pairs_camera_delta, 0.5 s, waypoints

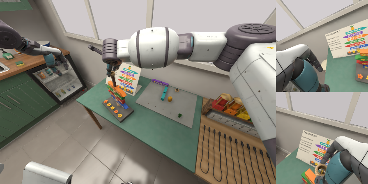R -178 -135 627, -41 54 74, 33 -67 67, 23, tips 22 27 153, 23 86 155, 9 55 79. L -456 -133 557, 0 70 72, -4 72 -70, 26, tips 22 -26 153, 22 -90 155, 9 -54 92. Base. Head 12 46. Camera 750, 0 -70 -71

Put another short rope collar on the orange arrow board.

R: position x=+0 y=+53 z=+52 rotation rx=+0.3 ry=-0.1 rz=+0.1 grip=-15 thumb thumb_x=+1 thumb_y=+14 thumb_z=-3 index index_x=+2 index_y=-14 index_z=-3 middle middle_x=+0 middle_y=+0 middle_z=+0 | L: position x=+1 y=+0 z=-1 rotation rx=+0.1 ry=+0.0 rz=+0.0 grip=-1 thumb thumb_x=+1 thumb_y=+0 thumb_z=+0 index index_x=+0 index_y=+1 index_z=+0 middle middle_x=+0 middle_y=+1 middle_z=-1 | base forward=+0 left=+0 turn_left=+0.0 | head pan=-0.1 tilt=+0.0
